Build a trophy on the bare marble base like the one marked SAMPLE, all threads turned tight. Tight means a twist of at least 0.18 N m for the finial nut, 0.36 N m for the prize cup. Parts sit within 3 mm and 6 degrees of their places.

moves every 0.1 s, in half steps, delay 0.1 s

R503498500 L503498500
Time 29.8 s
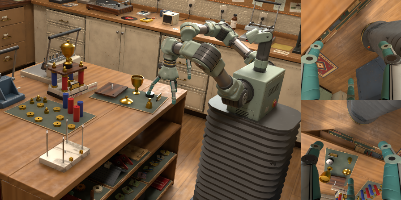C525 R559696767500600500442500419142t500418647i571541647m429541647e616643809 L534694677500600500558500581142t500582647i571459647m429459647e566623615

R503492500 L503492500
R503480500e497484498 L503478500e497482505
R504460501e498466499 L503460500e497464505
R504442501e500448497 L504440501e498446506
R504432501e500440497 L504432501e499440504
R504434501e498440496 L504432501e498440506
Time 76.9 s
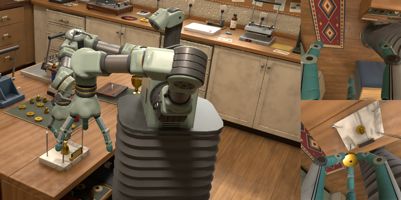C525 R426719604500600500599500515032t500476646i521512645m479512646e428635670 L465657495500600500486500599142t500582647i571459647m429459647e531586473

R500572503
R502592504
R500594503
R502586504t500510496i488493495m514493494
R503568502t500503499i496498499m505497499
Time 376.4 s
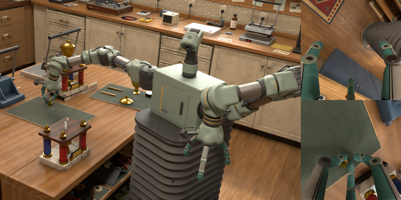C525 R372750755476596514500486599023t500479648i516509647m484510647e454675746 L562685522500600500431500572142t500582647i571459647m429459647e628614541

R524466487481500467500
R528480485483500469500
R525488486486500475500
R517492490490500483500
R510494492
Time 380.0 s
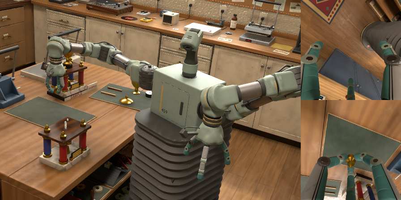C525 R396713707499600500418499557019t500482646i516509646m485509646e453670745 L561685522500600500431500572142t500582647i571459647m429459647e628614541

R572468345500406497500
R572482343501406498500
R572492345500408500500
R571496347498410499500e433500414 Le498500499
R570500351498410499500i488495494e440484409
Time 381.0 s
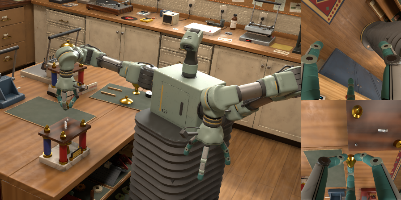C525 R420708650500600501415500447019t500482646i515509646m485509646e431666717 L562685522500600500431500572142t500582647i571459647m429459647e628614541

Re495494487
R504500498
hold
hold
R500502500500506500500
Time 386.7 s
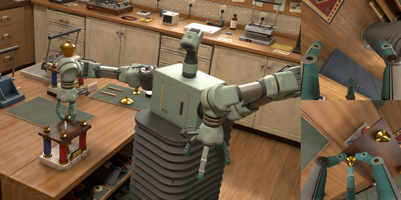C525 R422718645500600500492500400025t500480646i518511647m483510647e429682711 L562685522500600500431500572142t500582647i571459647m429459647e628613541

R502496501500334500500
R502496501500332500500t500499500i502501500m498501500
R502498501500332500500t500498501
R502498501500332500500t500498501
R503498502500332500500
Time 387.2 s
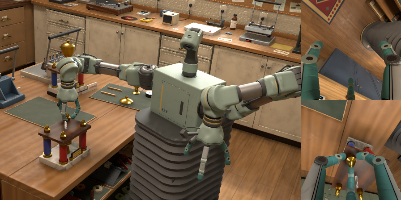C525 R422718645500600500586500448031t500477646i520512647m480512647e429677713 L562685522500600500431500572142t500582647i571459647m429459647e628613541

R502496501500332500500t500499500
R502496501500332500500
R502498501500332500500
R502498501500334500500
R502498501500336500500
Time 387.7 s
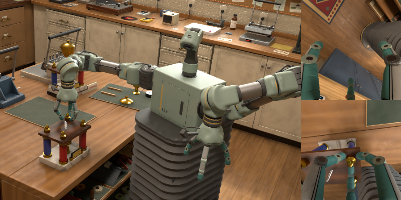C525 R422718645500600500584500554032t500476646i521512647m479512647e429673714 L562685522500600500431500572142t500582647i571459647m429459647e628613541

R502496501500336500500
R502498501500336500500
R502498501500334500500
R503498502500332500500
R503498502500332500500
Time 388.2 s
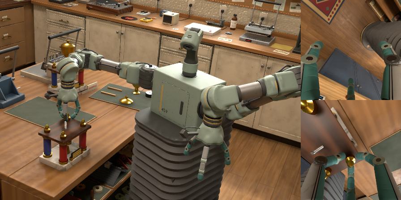C525 R422718645500600500491500600032t500476646i521512647m479512647e430671714 L562685522500600500431500572142t500582647i571459647m429459647e628613541

R502500501500332500500
R502502501500332500500
R502504501500332500500t500501500i498499500m501499500
R502502501500332500500t500504500i496497500m504497500
R502500501500332500500i496497500
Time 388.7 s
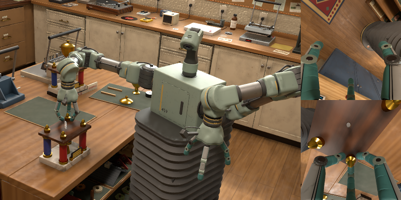C525 R422719645500600500407500536032t500476646i521512647m479512647e430669715 L562685522500600500431500572142t500582647i571459647m429459647e628613541

R502498501500366500500t500504501i495497500m505497500
R502498501500414500500t500504501i495497500m505497500
Rt500505500i500499499m505497500
Rt500502499i498497499m501500500
Rt500505498i494494497m505497497
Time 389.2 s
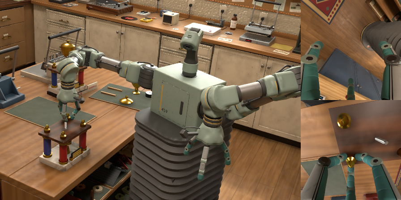C525 R422719645500600500409500458022t500481648i516511648m484509647e430667715 L562685522500600500431500572142t500582647i571459647m429459647e628613541

Rt500506497i491494496m507496496
hold
R502498501500502500500
R502498501500536500500i492496497
R502498501500584500500
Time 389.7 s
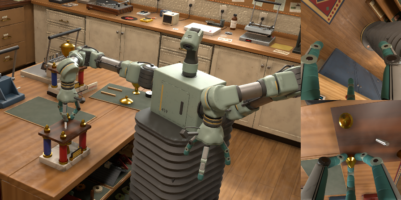C525 R422719645500600500410500457021t500481647i516510647m485509647e430667715 L562685522500600500431500572142t500582647i571459647m429459647e628613541

R502498501500628500500
R503498502500654500500
R503498502500664500500
R503498502500666500500t500505498i491498497
R502498501500668500500i490498496m506495496
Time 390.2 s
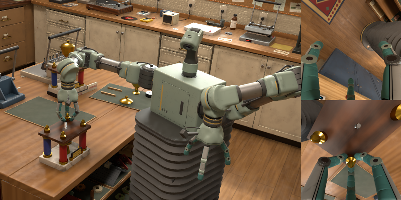C525 R423719645500600500408500540021t500482647i517509647m485509647e430669715 L562685522500600500431500572142t500582647i571459647m429459647e628613541

R502498501500668500500m505495497
R502498501500668500500
R502498501500668500500i491498497m506495497
R503498500500670500500
R503498500500670500500
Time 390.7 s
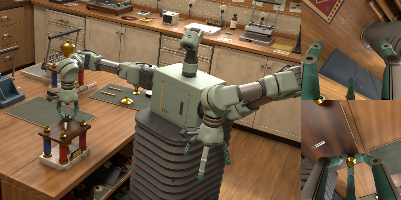C525 R423719645500600500494500600020t500481647i516510647m485509647e430672714 L562685522500600500431500572142t500582647i571459647m429459647e628613541

R502498501500670500500
R502498501500668500500
R502498501500668500500
R502498501500668500500
R500498500500668500500i491499497m508494496
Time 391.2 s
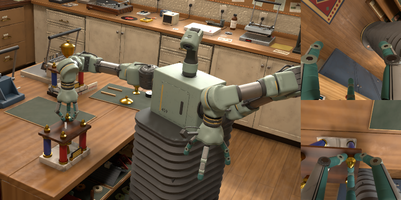C525 R423719645500600500587500549020t500481647i516510647m484509647e429675714 L562685522500600500431500572142t500582647i571459647m429459647e628613541

R500498500500668500500
R500498500500668500500i492499497m507495496
R500498500500670500500
R500498500500670500500t500506497i490498496m509494495
R500498500500670500500
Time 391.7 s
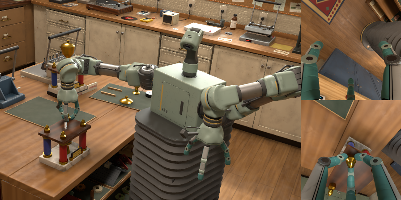C525 R423719645500600500582500443020t500482647i516510647m484509647e429679712 L562685522500600500431500572142t500582647i571459647m429459647e628613541

R499498502500668500500i489497495m510493495e499520492
R500498503500668500500m509493495
R500498503502668501500
R500496503502666501500i490498496m508494496
R500494503500598503500t500503499i495499498m504497498e498504496
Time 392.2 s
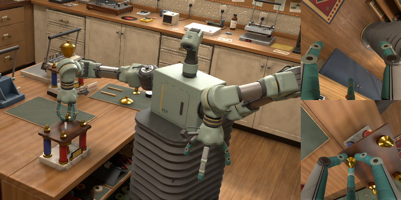C525 R423719645501600500485500401020t500482646i516510647m485509647e429683711 L562685522500600500431500572142t500582647i571459647m429459647e628613541

R500490503499502502500t500499500i501500500m499500500
R502488501500412500500t500498500i503500500m498501500
R502490501500362500500t500497500i503500500m497501500
R502494501500342500500t500497500i503501500m496502500
R502496501500336500500t500497500i504501500m496502500
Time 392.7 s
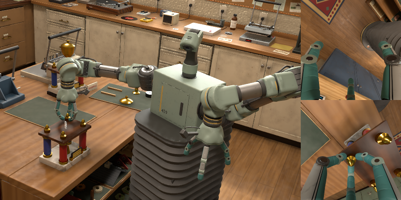C525 R422718645500600500501500400026t500479647i518512647m483510647e429682711 L562685522500600500431500572142t500582647i571459647m429459647e628614542

R502498501500332500500i503501500
R503498502500332500500m498501500
R503498502500332500500t500499500
R504498501500332500500
R503496500500332500500i500499500
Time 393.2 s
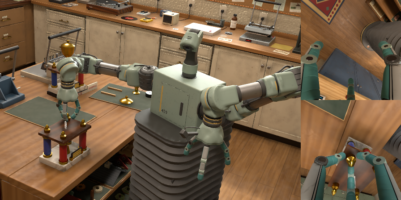C525 R422718645500600500590500456033t500476647i521513647m479512647e429677713 L562685522500600500431500572142t500582647i571459647m429459647e628614542

R502496501500332500500
R502496501500332500500
R502498501500332500500
R502498501500332500500
R502498501500336500500
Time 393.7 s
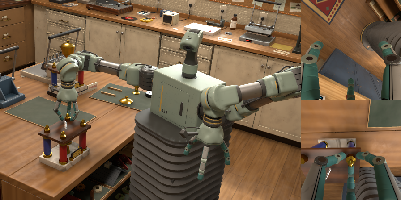C525 R422718645500600500579500561033t500476647i521512647m479512647e429673713 L562685522500600500431500572142t500582647i571459647m429459647e628614542

R502498501500336500500
R502498501500336500500
R502498501500334500500
R502496501500332500500
R502498501500332500500
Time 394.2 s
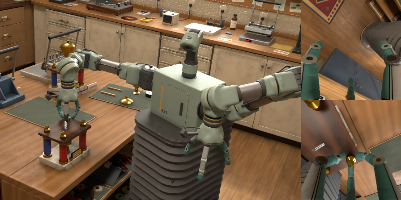C525 R422718645500600500482500598033t500476647i521512647m479512647e429671714 L562685522500600500431500572142t500582647i571459647m429459647e628614542

R502500501500332500500
R503502502500332500500
R502504501500332500500t500501500i498499500m501499500
R502502501500332500500t500505500i495497500m504497500
R502500501501332498500t500505500i495497500
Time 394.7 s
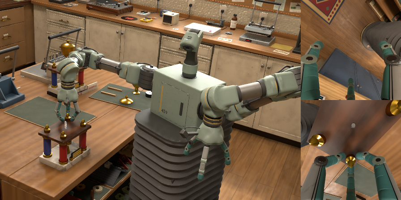C525 R422719645500600500404500527031t500476647i520512647m479512647e430669715 L562685522500600500431500572142t500582647i571459647m429459647e628614542

R502498501501362498500t500505500i495497500m505497500
R502498501500410500500t500505500i494497500m505497500
Rt500501500i499499499m505497500
Rt500503499i496497498m503499499
Rt500506497i493494496m507497496
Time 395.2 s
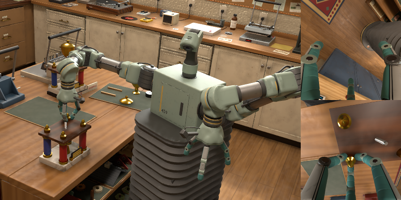C525 R422719645500600500409500458022t500481647i516511648m484509648e430667715 L562685522500600500431500572142t500582647i571459647m429459647e628614541

R502498501500498500500
hold
R502498501m505497497
hold
R502498501500532500500
R502498501500580500500
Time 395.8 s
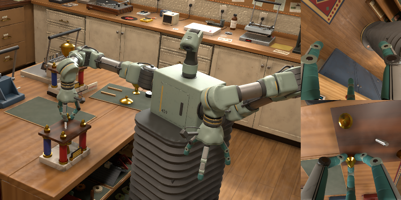C525 R422719645500600500410500456020t500482647i516510647m484509646e430667715 L562685522500600500431500572142t500582647i571459647m429459647e628614542

R502498501500624500500
R503498502500650500500
R503498502500662500500m505495498
R503498502500666500500
R502498501500668500500i492496496m505494497
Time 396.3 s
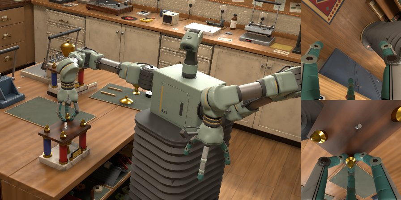C525 R422719645500600500407500537020t500482647i516509647m485510647e430669715 L562685522500600500431500572142t500582647i571459647m429459647e628614542

R502498501500668500500
R502496501500668500500
R502496501500670500500t500507497i492496496m505493496
R502496501500670500500i491495496m506493496
R502496501500670500500t500508497e496508495
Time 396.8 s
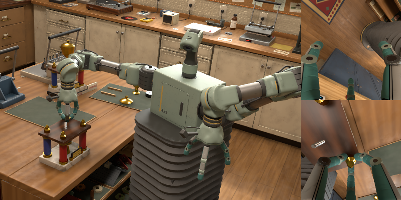C525 R422719645500600500492500600020t500481647i515509647m485509646e430672714 L562685522500600500431500572142t500582647i571459647m429459647e628614542

R502496501500668500500m507493496
R502496501502668501500
R502496501502668501500
R502496501500668500500
R502496501500670500500
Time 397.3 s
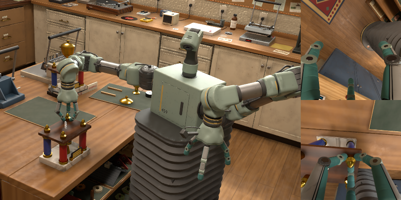C525 R423719645500600500586500551020t500482647i515509647m484509646e429674714 L562685522500600500431500572142t500582647i571459647m429459647e628614541

R502496501500670500500
R502496501500670500500
R502496501500668500500
R502496501500668500500
R502496501500668500500
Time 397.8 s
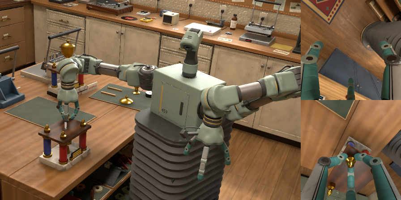C525 R423719645500600500583500445020t500482647i515509647m484509647e429678713 L562685522500600500431500572142t500582647i571459647m429459647e628614541

R502496501500668500500
R500496503500668500500t500507497i492495496m506492496
R500496503500668500500t500506497i493496497m505493497
R500496503500668500500m506493497
R500494503500608500500t500503499i496498499m503496499
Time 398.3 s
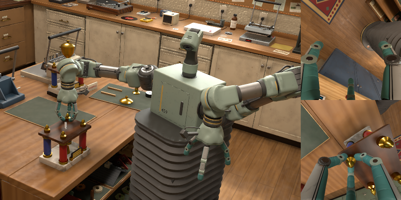C525 R423719645500600500487500401020t500482647i515509647m484509647e429682712 L562685522500600500431500572142t500582647i571459647m429459647e628614541

R502490501500512500500t500500501i499500500m500500499
R502488501500420500500t500498500i501501500m499501500e498470503
R503490502500364500500t500497499i502501499m497501499
R503494502500342500500t500496499i503501499m497502500
R503496502500336500500t500496500i505502499m496503500
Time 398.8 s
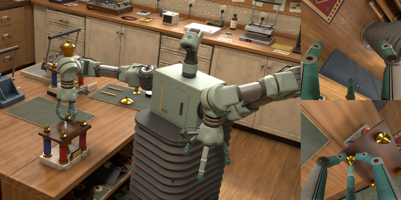C525 R422718645500600500499500400026t500479647i518511647m482510647e429681712 L562685522500600500431500572142t500582647i571459647m429459647e628614541

R502498501500334500500m497502500
R502498501500332500500i502501500
R502498501500332500500
R502498501500332500500i500499500
R502498501500332500500
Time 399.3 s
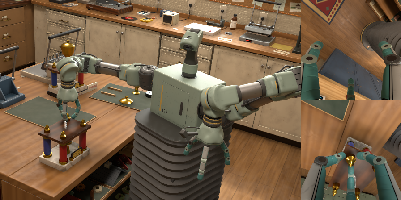C525 R422718645500600500589500454033t500476647i521513647m479513647e429676713 L562685522500600500431500572142t500582647i571459647m429459647e628614541

R502498501500332500500
R502498501500332500500
R502496501500332500500
R502496501500332500500
R503496502498334499500
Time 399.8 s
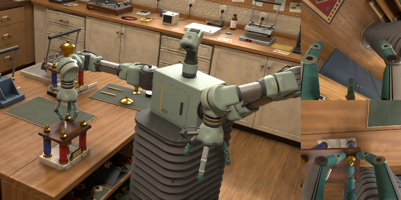C525 R422718645500600501581500559033t500476647i522512647m479513647e429673713 L562685522500600500431500572142t500582647i571459647m429459647e628614541

R502498501498336499500
R502498501498336499500
R502498501500334500500
R502498501500332500500
R502498501500332500500
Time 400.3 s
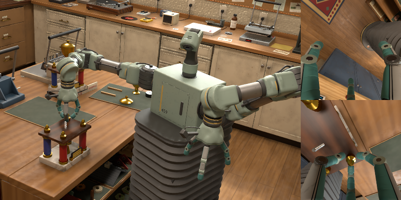C525 R423718645500600500484500599033t500476647i522512647m479513647e430670714 L562685522500600500431500572142t500582647i571459647m429459647e628614541

R502500501500332500500
R502502501498332499500
R502504501498332499500
R502502501500332500500t500506500i495498500m504497500
R502500501500332500500
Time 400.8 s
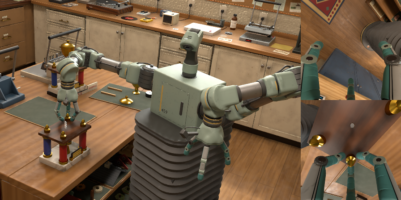C525 R423719645500600500404500529033t500476647i521512647m479513647e430668714 L562685522500600500431500572142t500582647i571459647m429459647e628614541

R502498501500358500500t500506500i495497500m504497500
R502498501500406500500t500506500i495497500m504498500
Rt500501500i498498500m504498500
R502498501500480500500t500503499i498498499m501500500
Rt500506497i494495496m505497497
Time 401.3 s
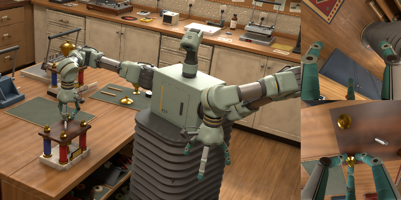C525 R423719645500600500409500458022t500481648i517511648m483509647e430667715 L562685522500600500431500572142t500582647i571459647m429459647e628614541

Rt500509496i490493495m509495496
Ri491493495m508495496
hold
R502498501500528500500t500506497i494495497m505497497
R502498501500574500500
R502498501500620500500
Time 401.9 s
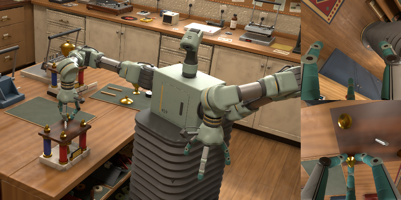C525 R423719645500600500408500461020t500482647i516510647m484510646e430667715 L562685522500600500431500572142t500582647i571459647m429459647e628614541

R502498501500650500500i494495497
R502496501500662500500
R500496503500666500500
R500498503500668500500t500507497i493495496m505495497
R500498503500668500500t500508497i492495496m506494497
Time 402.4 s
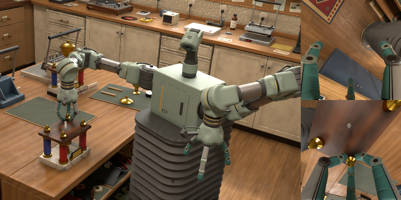C525 R422719645501600500416501555020t500482647i516509647m485510646e430669714 L562685522500600500431500572142t500582647i571459647m429459647e628614541

R500498500502670501500i491495496
R500498500502670501500
R502498501502670501500e498510496
R500498503499668502500
R500498503499668502500
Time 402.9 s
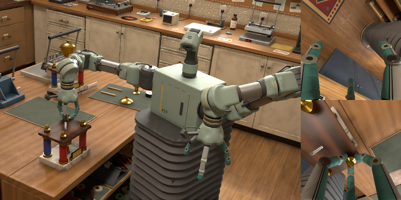C525 R422719645500600500513500599020t500482647i515509646m484509646e429672714 L562685522500600500431500572142t500582647i571459647m429459647e628614541

R500498503500668500500
R500498503500668500500
R500498503500668500500
R500498503500670500500
R500498503500670500500
